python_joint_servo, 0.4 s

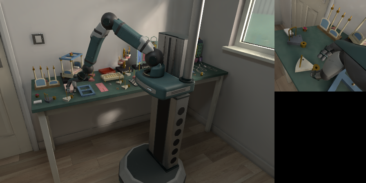R joints 45 49 109 -19 32, 496 -397 845, 33 12 -94, 33 -94 0, 46, tips 15 17 124, 21 78 126, 4 77 126. Torso joints 672. Base. Camera 732 895 1479, -47 -76 -45, -86 52 3
arm.servo_j([0.791, 0.857, 1.896, -0.335, 0.563])
arm.gripper.move(0.046)
arm.move_thumb(0.015, 0.017, 0.124)
arm.move_index(0.021, 0.078, 0.126)
arm.move_middle(0.004, 0.077, 0.126)
torso.move(0.672)
base.move(0.000, 0.000, 0.000)

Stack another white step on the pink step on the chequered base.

arm.servo_j([0.791, 0.920, 1.871, -0.375, 0.563])
arm.move_thumb(0.015, 0.016, 0.124)
arm.move_index(0.021, 0.078, 0.125)
